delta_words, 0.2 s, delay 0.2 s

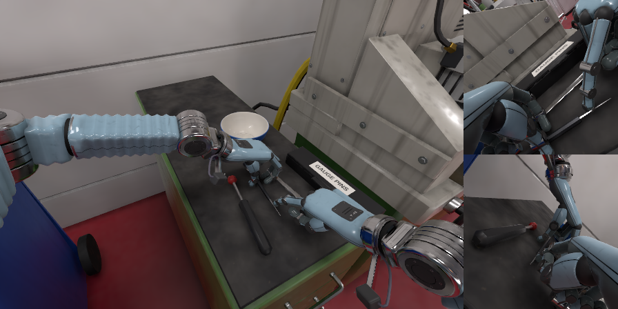R 163 453 282, 2 99 13, -54 -10 84, 0, tips 34 119 86, 32 167 127, 6 63 69, -9 58 63, -21 58 57. L 71 447 412, -3 100 -1, -90 -3 -44, 25, tips 16 -69 126, 25 -110 127, 7 -110 127, -9 -63 72, -21 -60 63. Camera 464, 0 66 75, 100 0 0

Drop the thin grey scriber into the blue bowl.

R down 2 tipaway 0t499500500i501498501m500499500r500500500l501500500 L down 1 tipaway 0 close 9t500496500i500505500m500505500r500500500l501500499
